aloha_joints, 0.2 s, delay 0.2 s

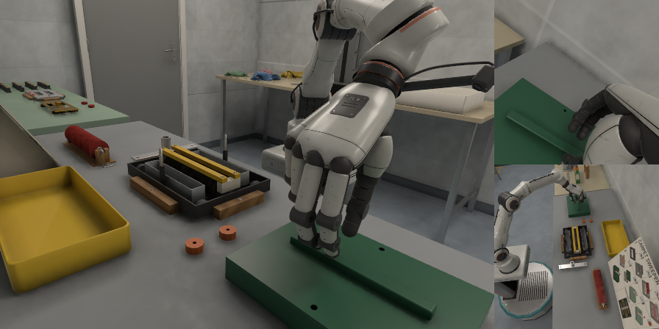R joints -46 39 61 -49 67 41, 658 494 908, 0 0 -100, 100 -2 0, 36, tips 21 38 176, 33 97 178, 9 94 178, -14 57 94, -30 55 84. Torso joints 362. Camera 1016 686 1145, -65 -67 -35, -73 68 4
[-0.795, 0.674, 1.073, -0.863, 1.164, 0.711, 0.27, 0.021, 0.038, 0.176, 0.033, 0.097, 0.178, 0.009, 0.094, 0.178, -0.014, 0.057, 0.094, -0.030, 0.055, 0.084, 0.362]

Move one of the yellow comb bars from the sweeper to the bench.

[-0.794, 0.671, 1.075, -0.863, 1.168, 0.706, 0.21, 0.022, 0.045, 0.175, 0.033, 0.092, 0.177, 0.009, 0.091, 0.177, -0.014, 0.057, 0.092, -0.030, 0.056, 0.083, 0.362]
